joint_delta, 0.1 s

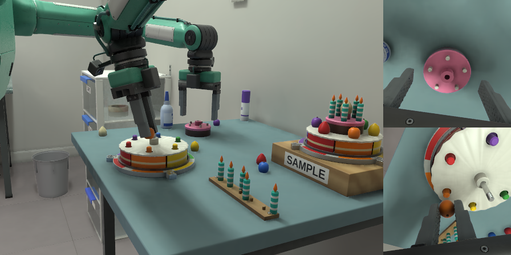R joints 110 39 -116 139 -102 82 -41, 404 -178 89, 22 -17 -96, 63 78 0, 21. L joints 88 27 -95 92 88 -85 -75, 611 87 60, 0 0 -100, 64 -77 0, 91. Torso joints 559. Camera 248 -854 260, 33 91 -23, 94 -34 3

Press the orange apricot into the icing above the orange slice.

R496499498500496499502480 L500500500501500500500500
